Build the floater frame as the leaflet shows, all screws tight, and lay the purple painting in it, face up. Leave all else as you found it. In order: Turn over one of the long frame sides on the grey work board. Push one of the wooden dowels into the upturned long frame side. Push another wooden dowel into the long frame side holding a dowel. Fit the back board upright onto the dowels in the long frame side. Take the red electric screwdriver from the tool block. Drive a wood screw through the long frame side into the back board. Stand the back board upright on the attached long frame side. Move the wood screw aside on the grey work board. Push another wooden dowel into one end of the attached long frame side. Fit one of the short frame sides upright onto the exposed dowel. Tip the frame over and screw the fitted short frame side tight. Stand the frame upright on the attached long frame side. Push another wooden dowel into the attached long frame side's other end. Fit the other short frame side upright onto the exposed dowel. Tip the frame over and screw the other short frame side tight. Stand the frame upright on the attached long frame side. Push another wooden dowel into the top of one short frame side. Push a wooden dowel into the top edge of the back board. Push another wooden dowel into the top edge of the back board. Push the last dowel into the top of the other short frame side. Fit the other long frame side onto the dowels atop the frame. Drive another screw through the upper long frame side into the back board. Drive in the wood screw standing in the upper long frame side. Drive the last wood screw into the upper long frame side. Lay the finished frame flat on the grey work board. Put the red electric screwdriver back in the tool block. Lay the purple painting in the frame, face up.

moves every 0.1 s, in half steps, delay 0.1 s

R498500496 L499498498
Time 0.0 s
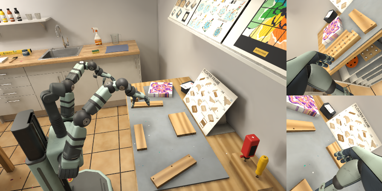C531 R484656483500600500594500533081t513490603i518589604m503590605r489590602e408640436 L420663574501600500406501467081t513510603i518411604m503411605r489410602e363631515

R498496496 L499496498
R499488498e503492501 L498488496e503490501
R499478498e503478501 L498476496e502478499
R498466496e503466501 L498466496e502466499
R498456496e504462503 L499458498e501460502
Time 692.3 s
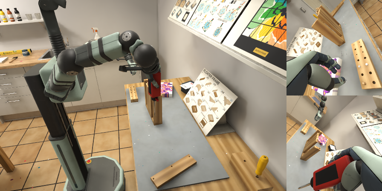C531 R501582413502599514527486595025t483518597i519550603m506561605r489561602e431549400 L468657602500600500439500579018t513476605i520445605m505445605r492466555e391594619

L496602505
L497586499e520524496
L498564496
L496534497
hold
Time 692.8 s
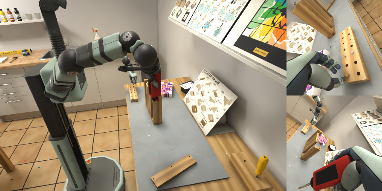C531 R502582413502599514527486595025t483518597i519550603m506561605r489561602e431550400 L467680604500600500439500579018t513476605i520445605m505445605r492466555e394599618

hold
L497498499
L499500498
L499506498
L500512496
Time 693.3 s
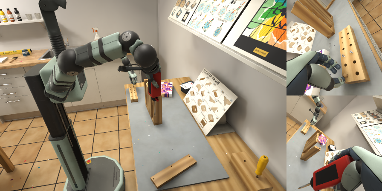C531 R501582413502599514527486595025t483518597i519550603m506561605r489561602e431550400 L467680604500600500439500579018t513476605i520445605m505445605r492466555e394599618

L500516496498500501500
L498518496
L499518498
L496516497t500497500i500501500m500502500
L497512499t500494500i500505500m500505500
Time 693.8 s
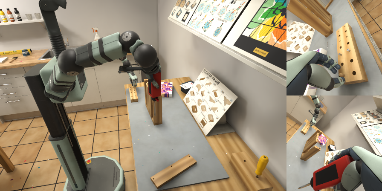C531 R502582413502599514527486595025t483518597i519550603m506561605r489561602e431550400 L468685603500600500439500579018t513476605i520445605m505445605r492466555e396600618

Rt525546482i497479489m499485495r502492498 L497508499t500494500m500505500
Lt500494500i500505500m500505500
L497500499t500497499i500501500m500501500
Lt500493498i499503499m500503499r500500499
Lt500499500i500502500m500502500r500500501
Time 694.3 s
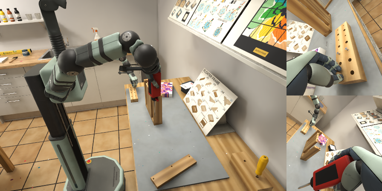C531 R502582413502599514527486595025t484518597i520550603m508560605r490561602e431550400 L467687603500600500439500579006t513469605i520451605m505451605r492466555e397601618

Lt500496499i500502500m500502499r500501500
Lt501493498i500502500m500503499r500500498
Lt500495498i499501499m500502499
Lt500496499
Lr500500498
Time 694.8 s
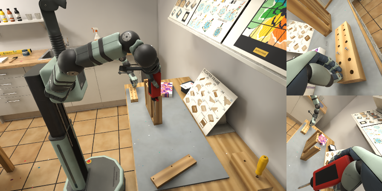C531 R502582413502599514527486595025t484518597i520550603m508560605r490561602e431550400 L467687603500600500439500579001t513466604i520453605m505452605r492466553e397601618

Li500501500m500503499r500500498
hold
Lr500499498
Lt500496499
hold
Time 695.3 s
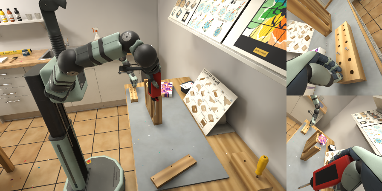C531 R502582413502599514527486595025t484518597i520550603m508560605r490561602e431550400 L467687603500600500439500579001t513467604i520453605m505453605r492465551e397601618

L498498496
L500498496m500502499
hold
Lt499497499r500500501
Lt499498499i500499500m500501499
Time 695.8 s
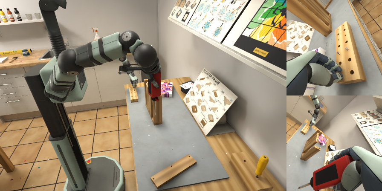C531 R502582413502599514527486595025t484518597i520550603m508560605r490561602e431550400 L468687603500600500439500579001t513467604i519453605m505452605r492465550e397601618

hold
Rt526546481m497486495 Lr500501501
L497492499t500495499i500502500m500502500
L497486499t500494498m500503499r500500499
L497480499t500494498i500503499
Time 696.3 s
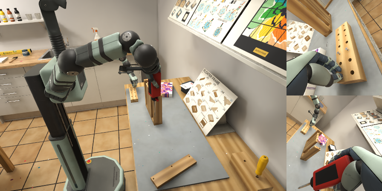C531 R502582413502599514527486595025t484518597i520550603m508561605r490561602e431550400 L468686603500600500439500579001t513466604i520453605m505452605r492466552e397601618

L497476499r500499498
L497464499t499497499i500501500
L497458499
L497458499
L497468499r500500501
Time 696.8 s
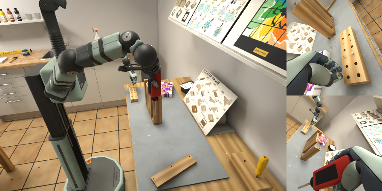C531 R502582413502599514527486595025t484518597i520550603m508561605r490561602e431550400 L468678603500600500439500579000t513466604i520454605m505452605r492465549e394599618

L499480498t500498499m500502499
Li499500500r500501502
Lt500499500
Li500499500r500501502
L500496496t500496499i500501499m500503499r500500501
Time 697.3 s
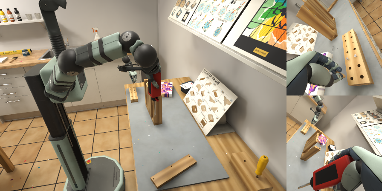C531 R502582413502599514527486595025t484518597i520550603m508561605r490561602e431550400 L468675602500600500439500579002t513467604i519453605m506452605r492466551e393598618

L508482482t500496499m500502500
L519468463t500497499i500501500
L528454446t500498499
L534448436i500500501m500501499
L536444433r500500501
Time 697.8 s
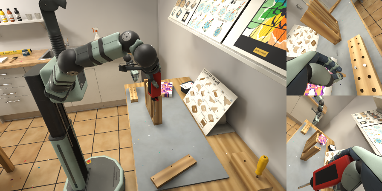C531 R501582413502599514527486595025t484518597i520550603m508561605r490561602e431550400 L473668594500600499439500579002t513467604i520453605m506452606r492466552e395597618

L536444433t500499500
L536442433i500500499
L535442434e545486487
L536444435r500500501e550488482
L536446435
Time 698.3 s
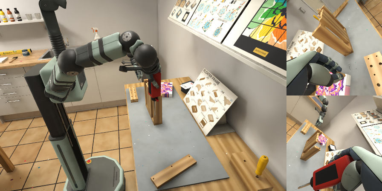C531 R502582413502599514527486595025t484518597i520550603m508561605r490561602e431549400 L483653576500600499439500579002t513467605i520453605m506452605r492466553e404593616

L536444435i500501500
L536442433502500499500t500497499
L536442433r500500499
L536444435500500500500
L536444435
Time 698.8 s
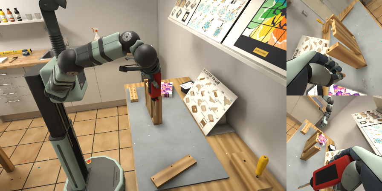C531 R502582413502599514527486595025t484518597i520550603m508561605r490561602e431549400 L493639559500600500439500579002t513467604i520453605m506452605r492466553e418586609

L535444434t499498500
L535442434t499499500e557472449
L533452439
L522484456r500500501
L512514475
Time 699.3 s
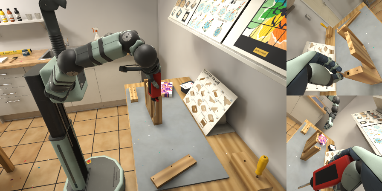C531 R502582412502599514527486595025t484518597i520550603m508561605r490561602e431549400 L502626542500600500439500579002t513467605i520453605m506452605r492466553e431579598

L502526492
L498522501i500499500
L496512505
hold
Lt500499499i500501500
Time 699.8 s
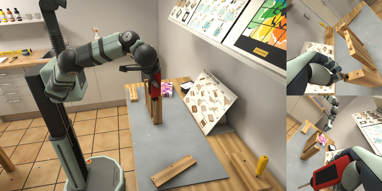C531 R502582413502599514527486595025t484518597i520550603m508561605r490561602e431549400 L503630540500600500439500579003t513467605i520452605m506452605r492466554e433580596

hold
hold
Lt500498500
Lt500495499m499502500
L496498505i499501499r500500498
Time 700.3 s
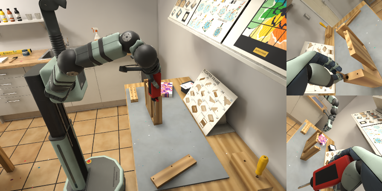C531 R502582412502599514527486595025t484518597i520550603m508561605r490561602e431549400 L503630540500600500439500579002t513467604i520453605m506452605r492466554e433580596

Li499502499
Lm500502499r500500498
Lt501498499
L497500499i500501500
L497504499t500499500m500501500r500500501
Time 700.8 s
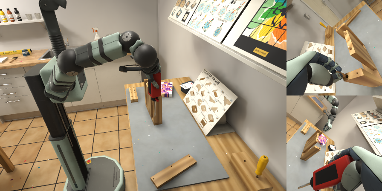C531 R502582412502599514527486595025t484518597i520550603m508561605r490561602e431549400 L503630540500600500439500579001t513466604i520453605m505453605r492466552e433580596

L498510501
L496510502
Lr500500501
hold
hold
L498500501
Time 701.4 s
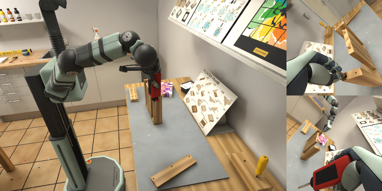C531 R502582412502599514527486595025t484518597i520550603m508561605r490561602e431549400 L503632540500600500439500579001t513467605i520452605m505453606r492466553e433581596

L499502503r500500501
L497504504
L496506502
L496506502
L496506502
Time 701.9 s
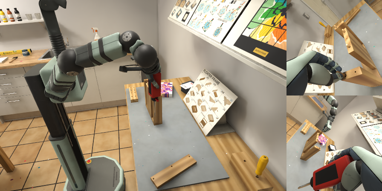C531 R502582412502599514527486595025t484518597i520550603m508561605r490561602e431549400 L504634540500600500439500579001t513467605i520452605m505453606r492466554e433582597

L496504502
L496504500t500498499
hold
hold
hold
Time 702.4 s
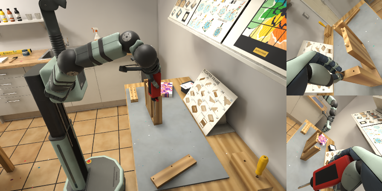C531 R502582412502599514527486595025t484518597i520550603m508561605r490561602e431549400 L503635541500600500439500579002t513467605i520453605m505454605r492466554e433582597

hold
Lt500499500
hold
Lt500501500i500499500m500499500
hold
Lt500501500i500498500m500498500
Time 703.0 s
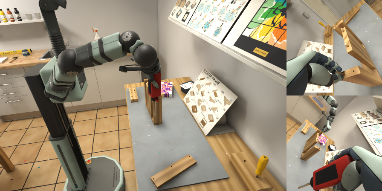C531 R502582412502599514527486595025t484518597i520550603m508561605r490561602e431549400 L503635541500600500439500579002t512468605i520453605m505454605r492466554e433582597

Lt500501500i500498500m500498500
Lt500504500i500496500m500496500
Lt500507500i500493500m500493500
Lt500507500m500493500r500500501
hold
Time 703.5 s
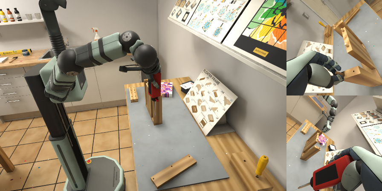C531 R502582412502599514527486595025t484518597i520550603m508561605r490561602e431549400 L503635541500600500439500579011t512472605i520448605m505449605r492466554e433582597

hold
hold
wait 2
L496496502
L496490502
L496482502
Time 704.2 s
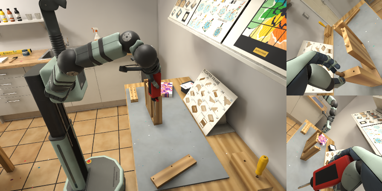C531 R502582412502599514527486595025t484518597i520550603m508561605r490561602e431549400 L503634541500600500439500579020t512477605i520444605m505444605r492466555e433582597

L496476500
L496472502
L496476509
L494484514
L493492517
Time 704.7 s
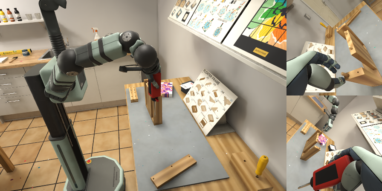C531 R502582412502599514527486595025t484518597i520550603m508561605r490561602e431549400 L503629542500600500439500579020t512477605i520444605m505444605r492466555e432579596

L495496516
L495498512
hold
hold
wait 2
L496506500503500501500
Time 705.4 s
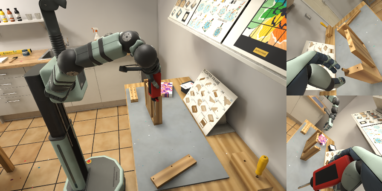C531 R502582412502599514527486595025t484518597i520550603m508561605r490561602e431549400 L503628544500600500439500579020t512477605i520444605m505444605r492466555e431579598

L496512500
L496514500500500500500
L496512502
L495512503
L494510501
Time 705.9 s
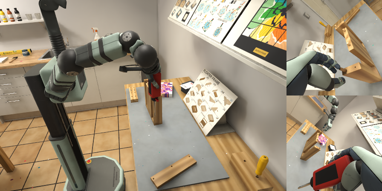C531 R502582412502599514527486595025t484518597i520550603m508561605r490561602e431549400 L503631544500600501439499579020t512477605i520444605m505444605r492466555e431580598

L494514501e504514500
L495516503
hold
Ri497478488r502493499
hold
